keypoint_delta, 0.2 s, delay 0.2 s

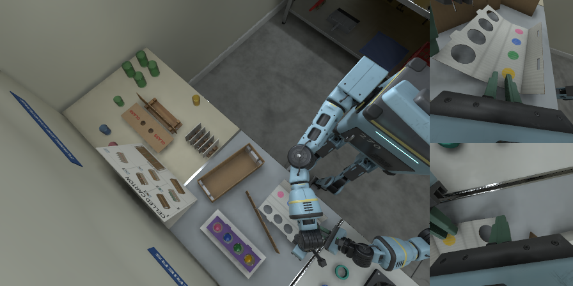R 377 1185 -107, 9 96 -28, -69 -14 -71, 0. L 467 1216 -16, -66 57 49, 60 1 80, 16. Base. Camera 2054, 0 95 32, 100 0 0

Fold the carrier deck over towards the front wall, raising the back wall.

R492478535545477466544478466 L501512502504505498504506499 B500500500
